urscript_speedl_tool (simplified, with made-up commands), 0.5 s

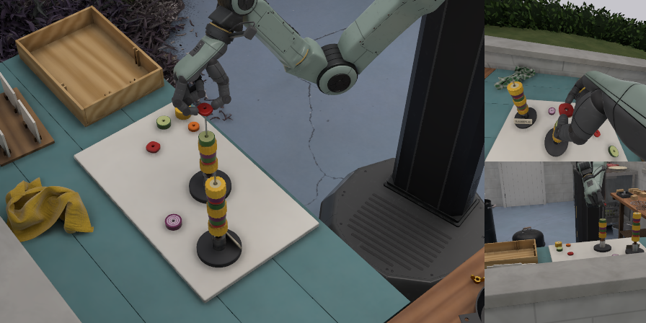R -101 1250 1277, 15 90 -40, -94 0 -35, 17, tips 22 30 129, 23 79 131, 8 53 79, -13 50 70. Camera 2275, -1 74 67, 100 1 0

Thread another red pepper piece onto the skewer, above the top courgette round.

speedl(in_tool([-0.056, 0.000, 0.117, 0.00, 0.00, 0.00]), a=5)
rq_move(224)
set_thumb([0.000, 0.000, 0.000])
set_index([0.000, 0.000, 0.000])
set_middle([0.000, 0.001, 0.003])
set_ring([0.000, 0.000, 0.000])
